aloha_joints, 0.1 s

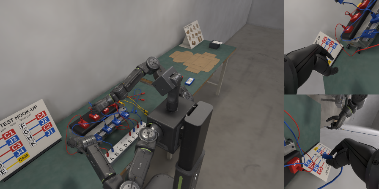R joints 126 2 -102 102 59 -33 14, 451 226 320, 78 22 -58, -23 97 5, 3, tips 13 28 104, 13 49 105, 6 38 53, -9 36 47, -18 35 43. L joints 99 116 -81 131 88 -53 -1, 380 430 235, 30 12 -95, -92 29 -25, 15, tips 12 -20 104, 13 -58 105, 5 -36 62, -8 -34 56, -18 -33 50. Torso joints 654. Base. Camera -352 850 1137, 48 -66 -58, -81 -59 1
[1.719, 2.020, -1.414, 2.295, 1.530, -0.927, -0.023, 0.19, 0.012, -0.020, 0.104, 0.013, -0.058, 0.105, 0.005, -0.036, 0.062, -0.008, -0.034, 0.056, -0.018, -0.033, 0.050, 2.207, 0.036, -1.785, 1.775, 1.024, -0.571, 0.244, 0.03, 0.013, 0.028, 0.104, 0.013, 0.049, 0.105, 0.006, 0.038, 0.053, -0.009, 0.036, 0.047, -0.018, 0.035, 0.043, 0.654, 0.000, 0.000, 0.000]

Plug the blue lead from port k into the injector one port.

[1.719, 2.021, -1.414, 2.295, 1.531, -0.926, -0.023, 0.19, 0.012, -0.020, 0.104, 0.013, -0.058, 0.105, 0.005, -0.036, 0.062, -0.008, -0.034, 0.055, -0.017, -0.033, 0.049, 2.090, 0.019, -1.799, 1.798, 0.839, -0.613, 0.330, 0.00, 0.014, 0.048, 0.096, 0.017, 0.030, 0.096, 0.006, 0.038, 0.053, -0.009, 0.036, 0.046, -0.018, 0.035, 0.043, 0.654, 0.000, 0.000, 0.000]
